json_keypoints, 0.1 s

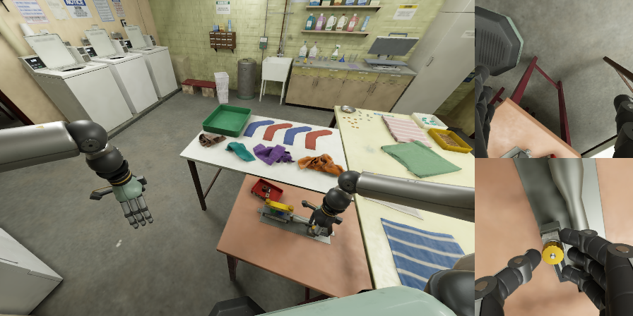R 383 -412 939, 0 0 -100, 76 -65 0, 27, tips 0 -23 145, 23 15 145, 0 22 147, -23 15 145. L 497 283 1133, 1 0 -100, 97 26 1, 126, tips 0 76 145, 23 -74 147, 0 -74 147, -23 -74 147. Base. Camera 137 -14 1657, 72 -12 -69, -16 -99 0
{"right": {"points": [383.0, -411.8, 1059.0, 364.9, -396.0, 939.1, 400.8, -427.0, 939.0], "thumb": [0.0, -23.0, 145.1], "index": [23.0, 14.7, 145.4], "middle": [0.0, 22.2, 147.5], "ring": [-23.0, 14.8, 145.4]}, "left": {"points": [496.3, 283.4, 1252.6, 567.8, 301.6, 1133.1, 426.6, 264.1, 1132.1], "thumb": [0.0, 75.7, 144.9], "index": [23.0, -74.1, 146.5], "middle": [0.0, -74.1, 146.5], "ring": [-23.0, -74.1, 146.5]}, "base": [0.0, 0.0, 0.000]}

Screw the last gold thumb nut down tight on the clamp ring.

{"right": {"points": [382.6, -412.0, 1081.3, 353.8, -393.3, 961.5, 410.8, -429.9, 961.2], "thumb": [0.0, -35.6, 144.6], "index": [23.0, 30.1, 146.4], "middle": [0.0, 31.8, 146.9], "ring": [-23.0, 30.1, 146.4]}, "left": {"points": [496.0, 283.6, 1252.6, 567.7, 301.8, 1133.2, 426.5, 264.3, 1132.1]}}
